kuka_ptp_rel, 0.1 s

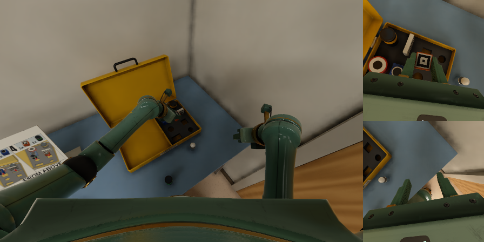R joints -3 2 1 135 50 -131 48, 364 -252 185, 41 0 -91, 1 -100 1, 59. L joints 32 13 -42 83 54 -67 6, 529 28 116, 42 -48 -77, -75 -66 0, 33. Torso joints 431. Base. Head 0 56. Camera 109 0 676, 56 0 -83, 0 -100 0

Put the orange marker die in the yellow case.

L: PTP_REL {A1 1.84, A2 -2.04, A3 -0.83, A4 -5.60, A5 1.68, A6 2.49, A7 -5.25}
L: GRIP(23.1)
